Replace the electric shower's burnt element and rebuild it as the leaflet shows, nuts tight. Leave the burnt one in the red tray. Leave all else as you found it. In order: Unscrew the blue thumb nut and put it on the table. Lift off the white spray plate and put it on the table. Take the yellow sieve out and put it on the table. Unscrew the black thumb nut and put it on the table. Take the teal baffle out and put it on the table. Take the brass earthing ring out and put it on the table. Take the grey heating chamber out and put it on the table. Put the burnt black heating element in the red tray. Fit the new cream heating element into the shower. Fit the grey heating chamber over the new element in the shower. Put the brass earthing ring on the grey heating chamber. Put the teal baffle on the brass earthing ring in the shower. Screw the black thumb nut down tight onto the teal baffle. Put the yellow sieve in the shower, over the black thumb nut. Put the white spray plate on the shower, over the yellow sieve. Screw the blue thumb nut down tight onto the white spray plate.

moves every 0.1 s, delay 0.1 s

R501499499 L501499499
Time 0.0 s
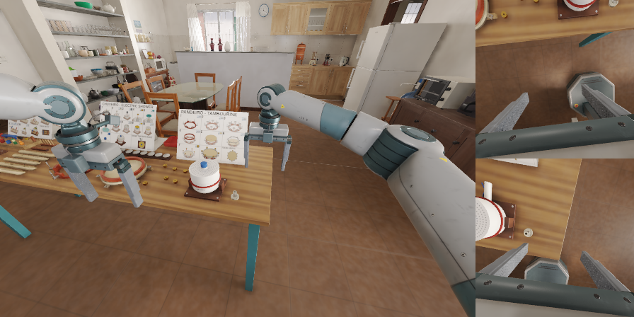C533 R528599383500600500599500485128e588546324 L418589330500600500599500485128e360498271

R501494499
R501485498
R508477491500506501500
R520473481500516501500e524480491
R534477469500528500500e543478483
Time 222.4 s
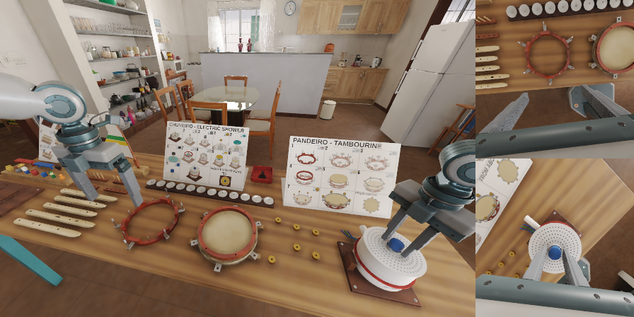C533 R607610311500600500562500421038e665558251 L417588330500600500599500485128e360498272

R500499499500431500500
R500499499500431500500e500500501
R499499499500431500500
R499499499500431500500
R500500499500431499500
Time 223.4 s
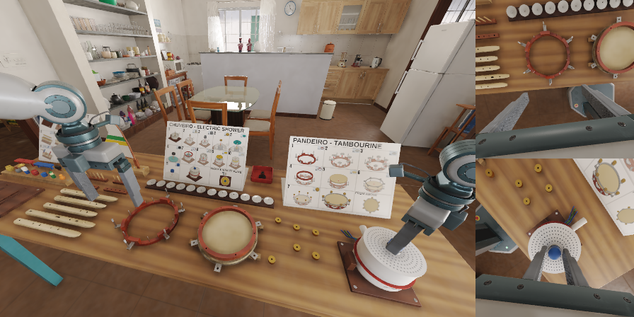C533 R607610311500600500583500556038e665560251 L417588330500600500599500485128e360498272

hold
hold
R500499499500500500500
R500499499500507500500
R500499499500527500500e499497502
R500499499500548500500
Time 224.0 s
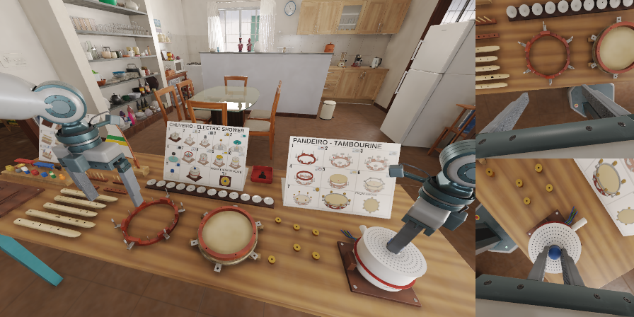C533 R607610311500600500586500552028e665559251 L417588330500600500599500485128e360498272

R500499499500562500500
R500499499500567500500
R500499499500569500500e500497501
R500499500500569500500
R500499500500569500500
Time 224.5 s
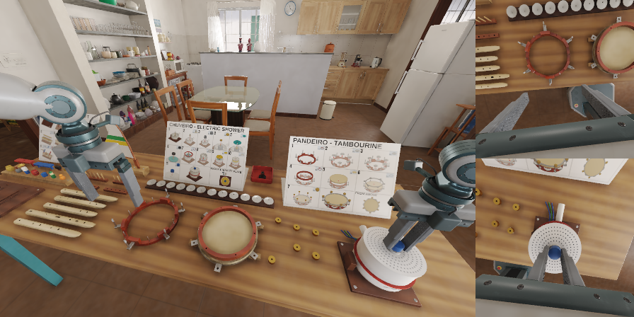C533 R607610311500600500589500454028e665558251 L417588330500600500599500485128e360498272

R500499499500569500500
R500499499500569500500
R500499499500569500500e501497499
R500499499500569500500
R500499499501569500500
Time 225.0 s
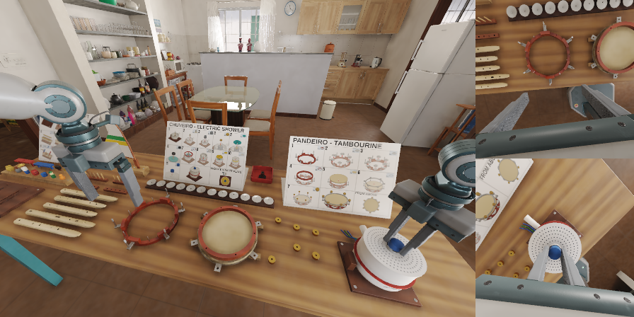C533 R607610311500600500516500401028e665558251 L417589330500600500599500485128e360497272

R500499499500569500500
R500499499500569500500
R500499500500569500500e500498501
R500499499500569500500
R500499499500569500500
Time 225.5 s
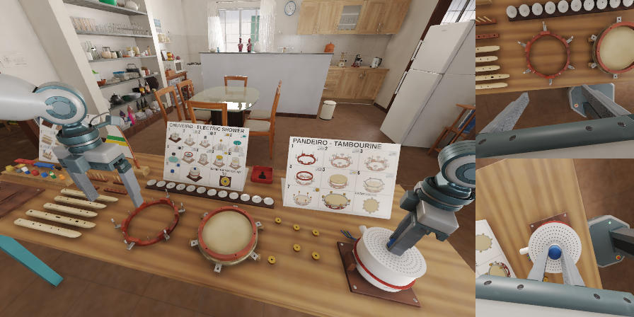C533 R607610311500600500424500435028e665558251 L417589330500600500599500485128e360498272

R500499499500569500500
R500499499500569500500
R500499499500569500500e500497501
R500499499500569500500
R500499499500569500500
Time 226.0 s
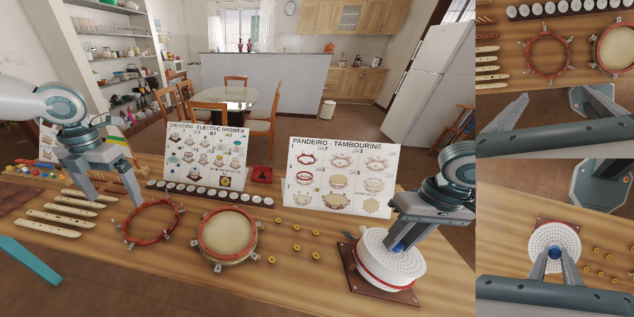C533 R607610311500600500405500532028e665557251 L417589330500600500599500485128e360498272

R500499499500569500500
R500499499500569500500
R500499499500569500500e500497501
R500499499500569500500
R500499499500568500500
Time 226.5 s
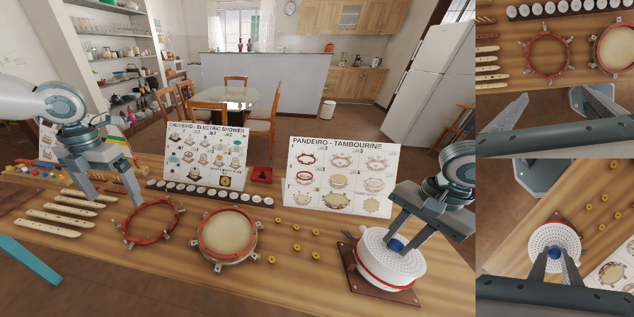C533 R607610311500600500488500599028e665556250 L417589330500600500599500485128e360498272

R500499499500562500500
R500499499500541500500
R500499499500521500500
hold
hold
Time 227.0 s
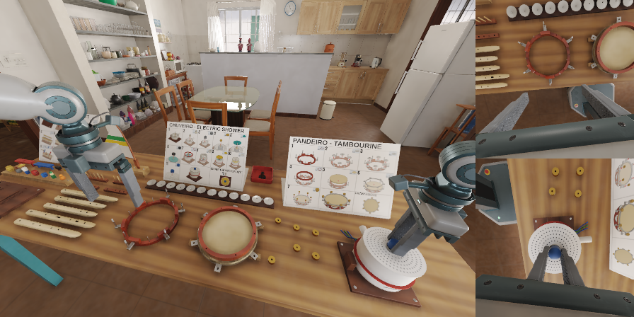C533 R607610311500600500543500590028e665557250 L417589330500600500599500485128e360498272

hold
R500499499500500500510
R500499499500500500509
R500499499500499500500
R499499499500483500500
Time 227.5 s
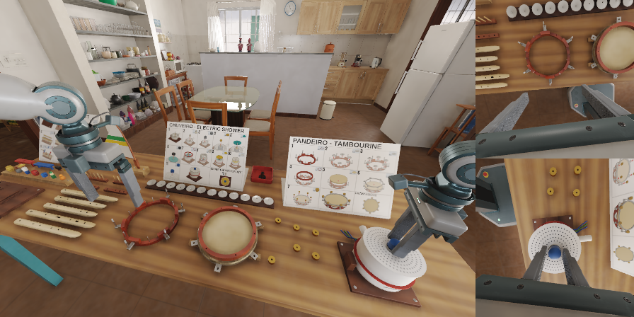C533 R607610311500600500544500590037e665556250 L417589330500600500599500485128e360498272

R499500499500461500500e500499502
R499500499500443500500
R500499500500435500500
R500499499500432500500
R500499499501431500500
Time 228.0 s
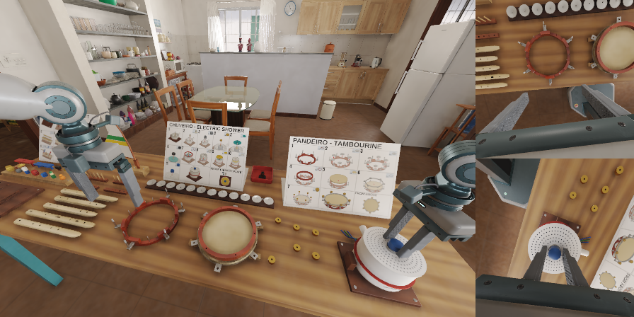C533 R606610311500600500479500598037e665557251 L417589330500600500599500485128e360498272

R500499499501431500500e501500499
R500499499501431500500
R500499499500431500500
R500499499500431500500
R500499500500431500500
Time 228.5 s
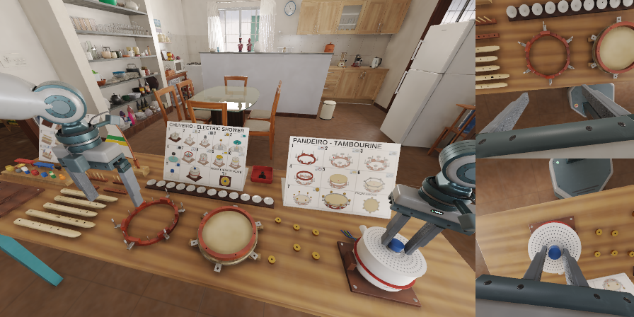C533 R607610311500600500403500523037e665557251 L417588330500600500599500485128e360498272

R500499499500432500500e500500501
R500500499500432500500
R500499499500431500500
R499500499500431500500
R499499499500431500500e501500500
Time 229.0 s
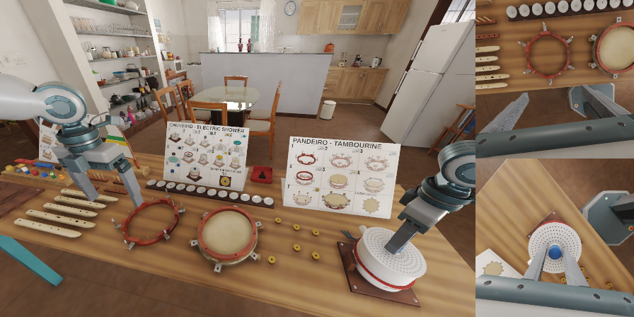C533 R607610311500600500423500436037e665558251 L417589330500600500599500485128e360498272

R500499499500431500500
R500499499500431500500
R500499499500431500500
R500499499500431500500
R500499499500431500500e500500501
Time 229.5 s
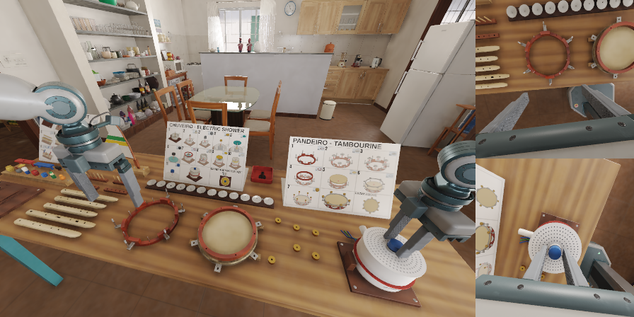C533 R607610311500600500515500401037e665559251 L417589330500600500599500485128e360498272

R500500499500431500500
R500499499500431500500
R500499499500432500500
R500499499500432500500
R500499499500431500500e499500502
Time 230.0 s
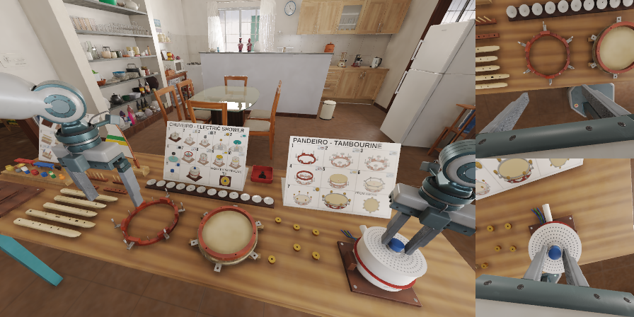C533 R607610311500600500596500471037e665559251 L417588330500600500599500485128e360498272

R500499499500431500500
R500499499500432500500
R500500499500448500500
R499499499500470500500
hold
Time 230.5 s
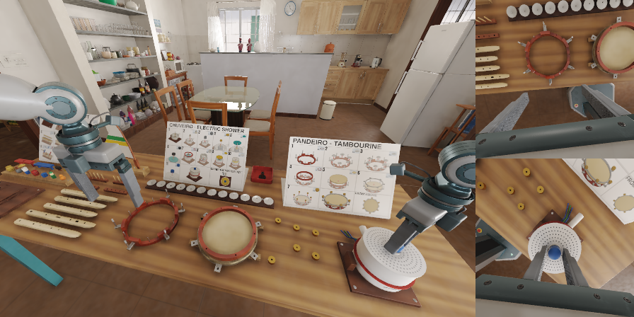C533 R607611311500600500586500551037e665560251 L417589330500600500599500485128e360498272

R499499499501496500462
hold
hold
hold
R500499499500501500500
R500500499500517500500
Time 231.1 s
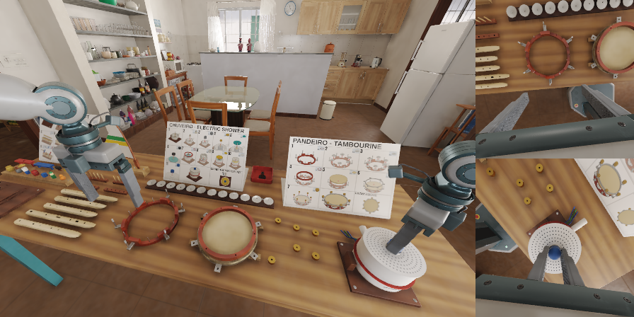C533 R606610311500600500583500556029e665560251 L417589330500600500599500485128e359498272

R500500499500539500500
R500500499500557500500e499497502
R500500499500565500500
R500500499500568500500
R500500499500569500500
